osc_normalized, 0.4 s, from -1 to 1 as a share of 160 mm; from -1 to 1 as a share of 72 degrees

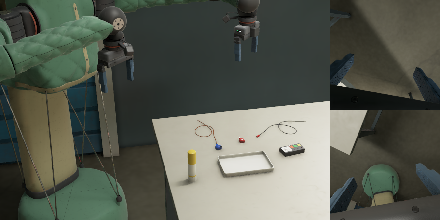R 609 -199 189, 0 0 -100, 0 -100 0, 110. L 741 380 133, 0 0 -100, 0 100 0, 110. Camera 1752 -1291 881, -58 67 -45, 77 64 -4

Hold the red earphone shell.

[0.064, 0.039, -0.012, -0.001, 0.000, -0.132, -0.27, 0.051, -0.055, 0.003, -0.002, 0.011, 0.035, -0.27]
